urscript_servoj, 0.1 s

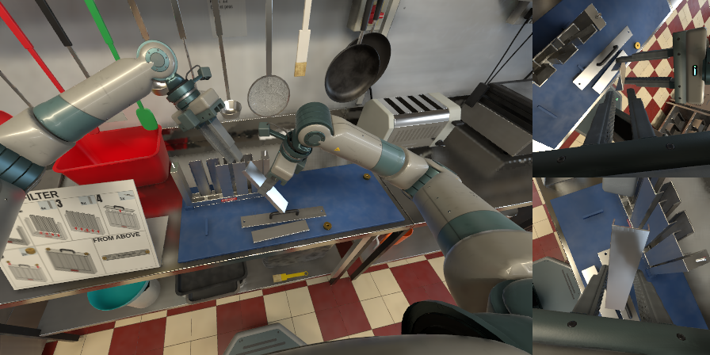R joints 54 36 -53 129 -114 95 17, 525 -94 218, 22 34 -91, 86 -52 2, 41. L joints 80 25 -69 94 110 -86 36, 553 -14 321, -30 -47 -83, -46 -69 56, 20. Torso joints 872. Base. Head -12 49. Camera 133 -16 709, 64 -13 -75, -20 -98 0
servoj([0.9494, 0.6333, -0.9185, 2.2461, -1.9944, 1.6642, 0.3031]) # right
rq_move(173) # right
servoj([1.3985, 0.4364, -1.2126, 1.6490, 1.9132, -1.5074, 0.6342]) # left
rq_move(215) # left
set_torso([0.872])
set_base([0.000, 0.000, 0.0000])
set_head([-0.2016, 0.8509])

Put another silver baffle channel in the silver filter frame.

servoj([0.9350, 0.6082, -0.9068, 2.2856, -2.0153, 1.6520, 0.3765]) # right
rq_move(192) # right
servoj([1.3945, 0.4425, -1.2076, 1.6574, 1.9181, -1.4950, 0.6539]) # left
set_base([0.000, 0.000, 0.0002])
set_head([-0.1994, 0.8506])
